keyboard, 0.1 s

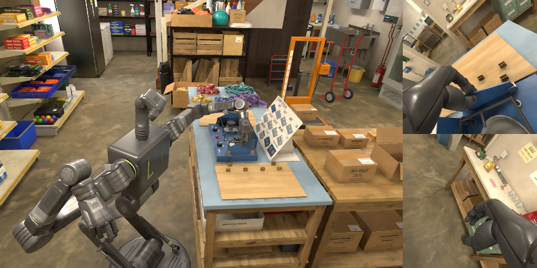R -276 719 616, 0 100 0, 72 0 -69, 26, tips 15 26 125, 24 67 125, 6 68 125, -10 40 66, -21 39 60. L 269 831 1387, 5 100 -7, -16 8 98, 2, tips 14 -37 125, 24 -52 126, 6 -55 126, -10 -42 59, -22 -40 54. Base. Camera 962, 2 49 87, 100 -3 0

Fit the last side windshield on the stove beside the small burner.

R> x1 L> z4 thumb 0 2 0 index -1 2 -1
